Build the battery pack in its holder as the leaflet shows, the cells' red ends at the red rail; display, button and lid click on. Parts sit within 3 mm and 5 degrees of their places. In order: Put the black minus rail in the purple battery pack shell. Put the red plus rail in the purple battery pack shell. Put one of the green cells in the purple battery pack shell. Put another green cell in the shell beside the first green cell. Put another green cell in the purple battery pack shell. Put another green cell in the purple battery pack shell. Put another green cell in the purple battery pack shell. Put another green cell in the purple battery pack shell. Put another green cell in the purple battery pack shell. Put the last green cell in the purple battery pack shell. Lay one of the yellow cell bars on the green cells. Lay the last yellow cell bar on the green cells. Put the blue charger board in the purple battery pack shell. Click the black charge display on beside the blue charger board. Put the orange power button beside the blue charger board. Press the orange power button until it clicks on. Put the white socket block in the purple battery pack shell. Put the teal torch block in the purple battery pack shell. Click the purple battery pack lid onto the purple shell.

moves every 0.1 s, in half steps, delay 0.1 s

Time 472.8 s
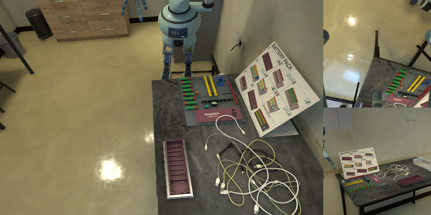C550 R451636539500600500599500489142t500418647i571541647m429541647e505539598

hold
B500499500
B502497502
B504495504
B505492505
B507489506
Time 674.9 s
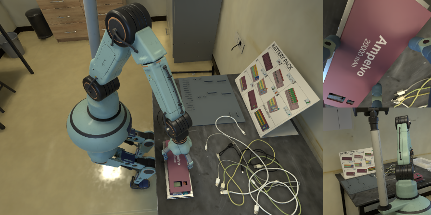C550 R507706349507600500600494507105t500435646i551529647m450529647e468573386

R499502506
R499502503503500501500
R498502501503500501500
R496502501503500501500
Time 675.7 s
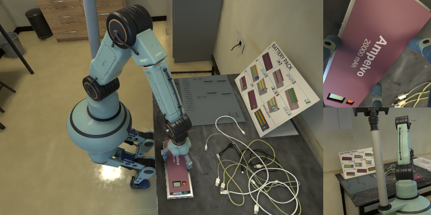C550 R506708350505600502600495507105t500435646i551529647m450529647e469574385

R502506499
hold
hold
Ri497493500m503492500
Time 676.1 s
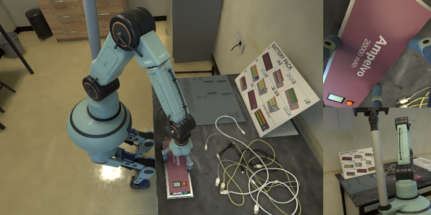C550 R506709350501600501600499507107t500433646i551529647m449529647e470575385

hold
Rt500508501i498495500m502495500
Rt500502500i499499500m500499500
Rt500498500i501501500m499501500
Rt500497500i503502500m497502500
Rt500495500i506503500m493504500
Rt500496500i508504500m491504500
Rt500499500m494503500
Rt500502500i503502499
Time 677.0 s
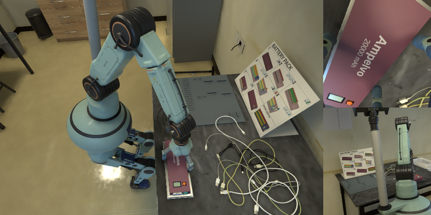C550 R506709350501600501600499507121t500428646i558533647m442534647e470575385

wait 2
R500498500
R500494500
R500488500
R500482500
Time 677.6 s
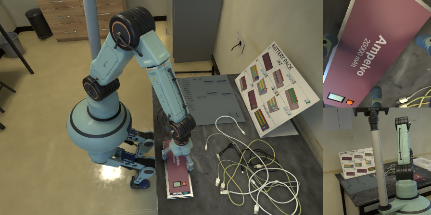C550 R506708350501600501600499507122t500431646i560534646m441534647e470575385

R496480498
R486484490
R472490480498500501500
R453498469
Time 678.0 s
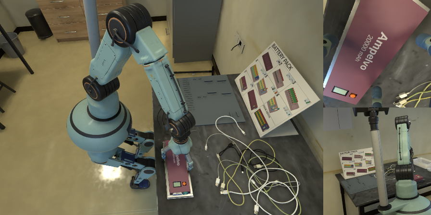C550 R505704349501600501600499507122t500431646i560534646m441534647e467573386

R445502464
R457506471498500501500
R473508482
R487512492
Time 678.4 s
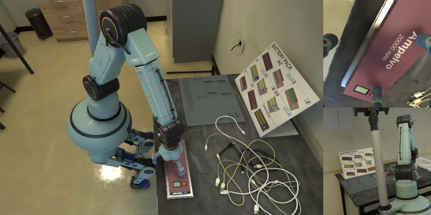C550 R495705342500600501600499507122t500431646i560534646m441534647e464572384

R497512499
R500514500
R500514500
R500516500
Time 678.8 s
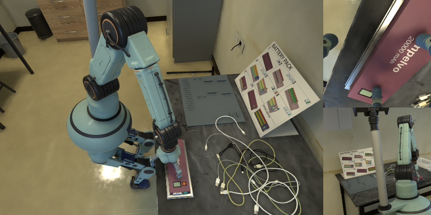C550 R494707341500600500600500507122t500431646i560534646m441534647e465573382

R501518502
R501518502i499500501
R500516500
R500506500m500501500
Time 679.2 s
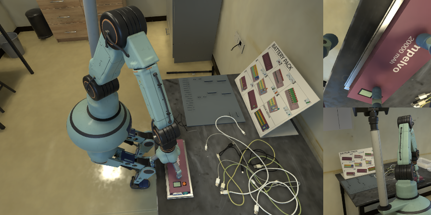C550 R494707341502600500600498507122t500431646i560534646m440534646e465573382

R500498500
R501490502i499500501
R501484502
hold
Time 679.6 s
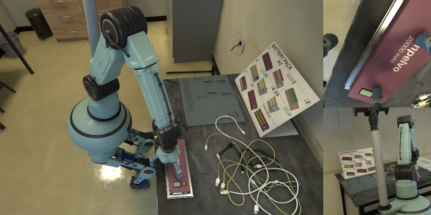C550 R494706341501600500600499507122t500431646i560534647m441534646e464573383

hold
hold
R497486499t500492500i508504499m493504500
R494470499t500488500i512507499m488506500
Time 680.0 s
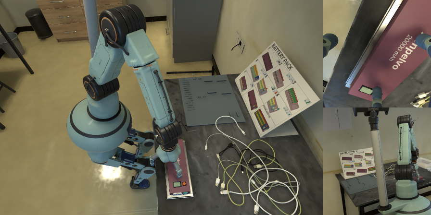C550 R494705341500600500600500507122t500431646i559534647m441535646e464572383

R484446498
R474428498t500495500
R466424499
R461432499
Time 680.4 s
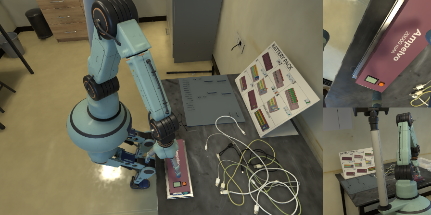C550 R490694341500600500600500507142t500418646i571541646m429541646e457567389

R470456498
R482480498
R492494498
hold
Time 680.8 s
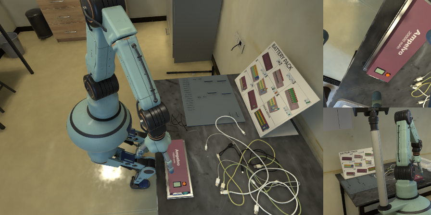C550 R484684341500600500600500507142t500418646i571541646m429541646e450563396

hold
R500500500
hold
hold
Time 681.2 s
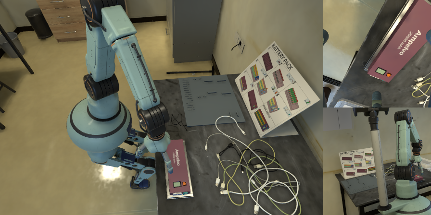C550 R484684341500600500600500507142t500418646i571541646m429541646e450563396

hold
hold
hold
hold
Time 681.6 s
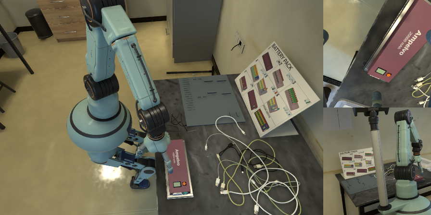C550 R484684341500600500600500507142t500418646i571541646m429541646e450563396

done
